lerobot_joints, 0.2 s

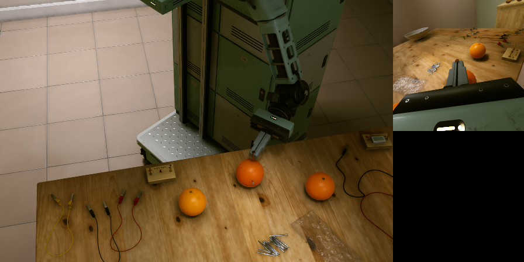R joints -87 72 1 78 -98 71 -31, 460 509 120, 95 23 -22, 23 -97 0, 1. Torso joints 701. Camera 1112 945 1065, -47 -47 -75, -72 69 1
{"j1.pos": -86.7, "j2.pos": 72.0, "j3.pos": 1.0, "j4.pos": 77.6, "j5.pos": -98.1, "j6.pos": 71.5, "j7.pos": -31.3, "grip.pos": 1, "t1.pos": 700.7}

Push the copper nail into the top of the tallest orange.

{"j1.pos": -86.7, "j2.pos": 73.2, "j3.pos": 0.7, "j4.pos": 76.9, "j5.pos": -98.5, "j6.pos": 71.4, "j7.pos": -30.1, "grip.pos": 0, "t1.pos": 700.7}
